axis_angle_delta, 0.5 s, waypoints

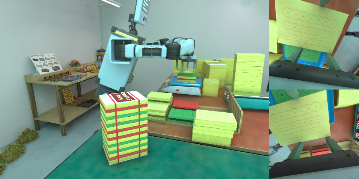R 537 -31 229, 0 -3 -100, 98 -21 1, 76. L 511 105 228, 1 2 -100, -98 21 0, 76. Base. Camera 264 -1443 464, -11 96 -27, 99 11 -2

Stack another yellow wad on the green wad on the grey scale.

right position: 2.0 5.2 -0.5; rotation: 0.70 0.10 -0.71 0.7
left position: 2.1 4.8 -0.4; rotation: -0.55 0.46 -0.69 0.8; gripper: 7.6
base: 0.0 0.0 0.0
